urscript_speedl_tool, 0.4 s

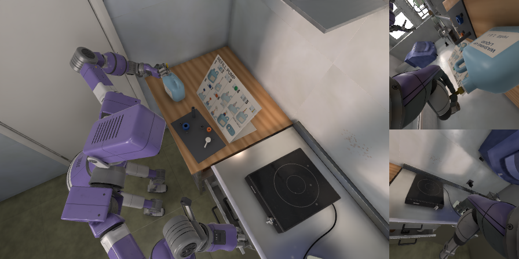R 51 713 7, 0 100 0, 100 0 -5, 96, tips 15 -12 123, 21 106 124, 4 106 125, -13 107 122. L -190 865 870, 85 0 53, -53 0 85, 0, tips 18 -35 106, 19 -54 108, 7 -43 69, -10 -41 61. Base. Camera 1870, -4 88 46, 100 5 0

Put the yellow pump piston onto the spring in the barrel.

speedl(in_tool([0.000, 0.000, 0.000, 0.00, 0.00, 0.00]), a=5) # right
rq_move(0) # right
set_thumb([0.000, 0.000, 0.000]) # right
set_index([0.000, 0.000, 0.000]) # right
set_middle([0.000, 0.000, 0.000]) # right
set_ring([0.000, 0.000, 0.000]) # right
speedl(in_tool([0.008, -0.001, 0.000, 0.00, 0.01, 0.02]), a=5) # left
rq_move(255) # left
set_thumb([0.000, 0.000, 0.000]) # left
set_index([0.000, 0.000, 0.000]) # left
set_middle([0.000, 0.000, 0.000]) # left
set_ring([0.000, 0.000, 0.000]) # left
set_base([0.000, 0.000, 0.000])
